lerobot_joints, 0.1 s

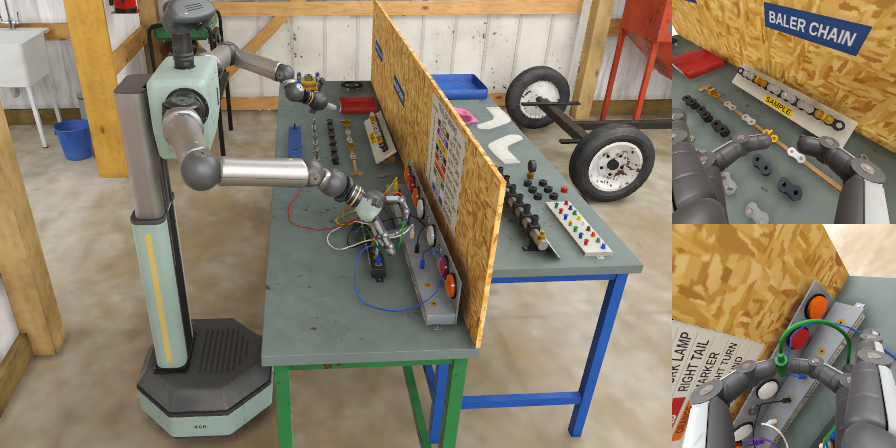R joints 83 78 -93 101 -23 -30 -115, 697 -497 235, 85 -15 -50, -49 -56 -67, 7, tips 0 -15 129, 23 88 141, 0 10 131, -23 77 145. L joints 65 87 -77 125 -42 -63 -134, 562 515 227, 73 50 -47, 57 -82 1, 25, tips 0 23 129, 23 -102 129, 0 -20 131, -23 -103 129. Torso joints 822. Base. Camera 425 -1931 1057, 5 87 -49, 100 -5 0
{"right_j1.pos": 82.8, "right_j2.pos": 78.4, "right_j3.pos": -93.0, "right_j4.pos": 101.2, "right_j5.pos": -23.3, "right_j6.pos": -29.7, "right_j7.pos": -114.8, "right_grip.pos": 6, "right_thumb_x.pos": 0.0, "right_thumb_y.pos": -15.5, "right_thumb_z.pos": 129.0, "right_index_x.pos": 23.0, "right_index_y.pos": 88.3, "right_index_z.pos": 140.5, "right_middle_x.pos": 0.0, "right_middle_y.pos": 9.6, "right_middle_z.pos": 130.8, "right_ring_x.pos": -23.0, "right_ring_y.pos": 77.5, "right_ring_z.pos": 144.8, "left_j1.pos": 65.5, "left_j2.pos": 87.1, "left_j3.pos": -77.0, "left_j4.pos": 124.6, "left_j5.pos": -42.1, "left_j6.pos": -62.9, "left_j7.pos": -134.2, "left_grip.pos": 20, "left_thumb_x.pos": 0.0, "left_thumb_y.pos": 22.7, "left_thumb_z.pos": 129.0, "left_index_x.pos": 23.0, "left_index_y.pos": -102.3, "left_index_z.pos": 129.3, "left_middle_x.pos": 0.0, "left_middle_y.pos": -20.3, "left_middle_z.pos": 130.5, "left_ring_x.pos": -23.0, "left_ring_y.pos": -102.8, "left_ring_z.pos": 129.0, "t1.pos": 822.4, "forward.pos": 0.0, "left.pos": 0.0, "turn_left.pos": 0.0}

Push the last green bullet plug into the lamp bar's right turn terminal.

{"right_j1.pos": 82.6, "right_j2.pos": 74.4, "right_j3.pos": -93.3, "right_j4.pos": 92.4, "right_j5.pos": -22.3, "right_j6.pos": -32.8, "right_j7.pos": -123.7, "right_grip.pos": 0, "right_thumb_x.pos": 0.0, "right_thumb_y.pos": 8.5, "right_thumb_z.pos": 110.9, "right_index_x.pos": 23.0, "right_index_y.pos": 88.0, "right_index_z.pos": 140.3, "right_middle_x.pos": 0.0, "right_middle_y.pos": -24.8, "right_middle_z.pos": 98.3, "right_ring_x.pos": -23.0, "right_ring_y.pos": 77.2, "right_ring_z.pos": 144.7, "left_j1.pos": 65.5, "left_j2.pos": 87.1, "left_j3.pos": -77.0, "left_j4.pos": 124.6, "left_j5.pos": -42.1, "left_j6.pos": -62.9, "left_j7.pos": -134.2, "left_grip.pos": 20, "left_thumb_x.pos": 0.0, "left_thumb_y.pos": 23.0, "left_thumb_z.pos": 129.2, "left_index_x.pos": 23.0, "left_index_y.pos": -101.8, "left_index_z.pos": 129.5, "left_middle_x.pos": 0.0, "left_middle_y.pos": -20.4, "left_middle_z.pos": 130.5, "left_ring_x.pos": -23.0, "left_ring_y.pos": -102.9, "left_ring_z.pos": 128.7, "t1.pos": 822.4, "forward.pos": 0.0, "left.pos": 0.1, "turn_left.pos": 0.0}
